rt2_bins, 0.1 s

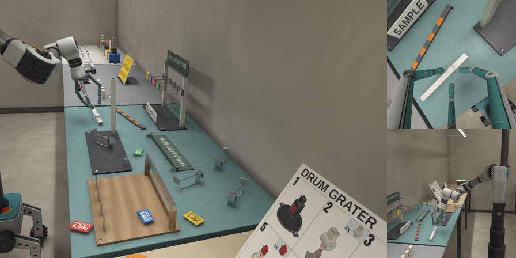R 520 -49 83, 34 0 -94, -90 -30 -32, 45, tips 0 -29 199, 25 15 199, -25 15 199. Base. Camera 369 -1596 589, 38 85 -37, 92 -38 9

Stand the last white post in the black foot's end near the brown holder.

0 131 136 124 129 142 118 189 128 128 128 128 128 128 128 128 128 128 128 128
